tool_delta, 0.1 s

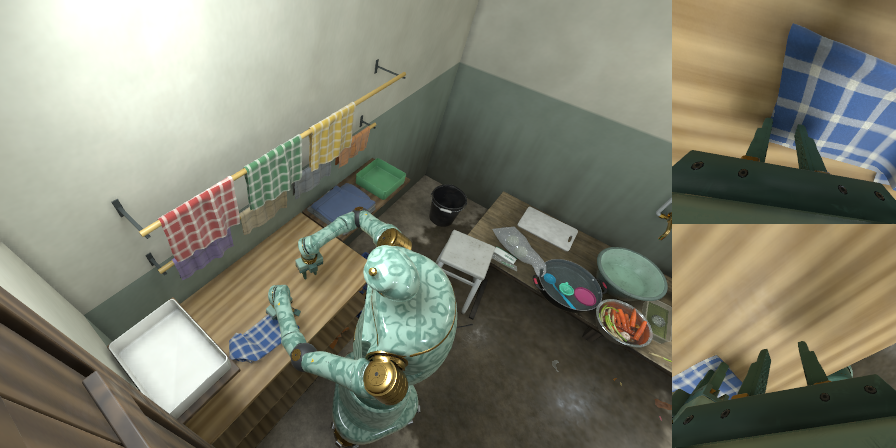R -62 1359 856, 0 100 -1, 88 0 48, 39. L -191 1459 710, -9 99 10, -66 1 -75, 32. Base. Camera 2275, 3 76 65, 100 -4 0

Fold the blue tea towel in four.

R500500500 L500500502500500500497 B500500500
